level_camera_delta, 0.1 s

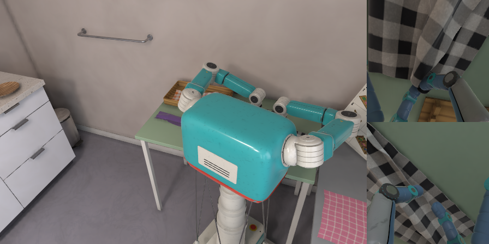R 411 1042 1110, 1 100 0, -89 0 45, 20, tips 0 -18 122, 95 0 109, 0 16 121, -95 0 109. L 314 1057 1226, 0 100 0, 59 0 -81, 0, tips 0 -5 113, 99 0 106, 0 -17 119, -96 0 108. Base. Camera 1095, -6 62 78, 100 9 0

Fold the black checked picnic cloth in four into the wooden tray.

R497510505501501499509t500496502i501500499m500505502r499500500 L500500500t500497498i499500501m500510495r500500500 B500500500
